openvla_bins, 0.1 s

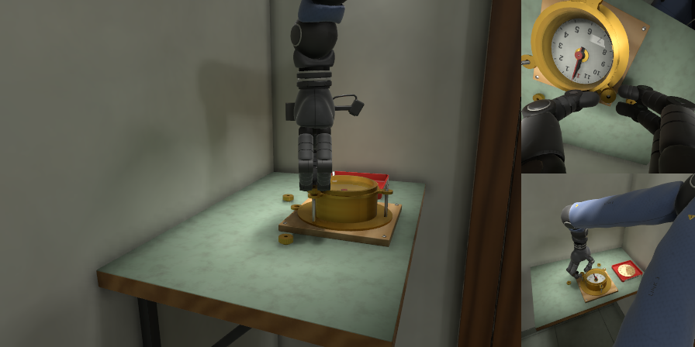R 98 23 715, 3 97 23, -10 23 -97, 26, tips 0 -25 158, 15 24 160, -15 24 160. Base. Camera 279, -3 -97 -23

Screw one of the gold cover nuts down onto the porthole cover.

128 128 128 128 90 119 44 128 128 128 128 128 128 128 128 128 128 128 128
